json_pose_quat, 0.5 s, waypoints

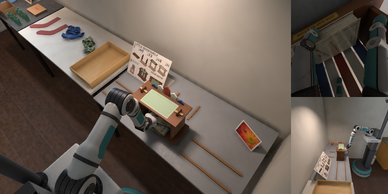R 677 170 117, 69 17 -71, 68 17 71, 158, tips 0 -90 146, 110 -36 132, 52 71 147, -52 71 146, -113 -37 129. Base. Camera 143 -369 1365, 40 46 -79, 67 -73 -9
{"arm": {"position": [0.677, 0.170, 0.117], "rotation": [0.236, 0.568, 0.728, 0.303], "gripper": 0.158, "thumb": [0.000, -0.090, 0.146], "index": [0.110, -0.036, 0.132], "middle": [0.052, 0.071, 0.147], "ring": [-0.052, 0.071, 0.146], "little": [-0.113, -0.037, 0.129]}, "base": [0.000, 0.000, 0.000]}

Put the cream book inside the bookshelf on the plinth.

{"arm": {"position": [0.684, 0.169, 0.118], "rotation": [0.240, 0.567, 0.725, 0.308], "gripper": 0.157, "thumb": [0.000, -0.085, 0.148], "index": [0.114, -0.037, 0.128], "middle": [0.051, 0.071, 0.147], "ring": [-0.052, 0.072, 0.147], "little": [-0.114, -0.037, 0.128]}}
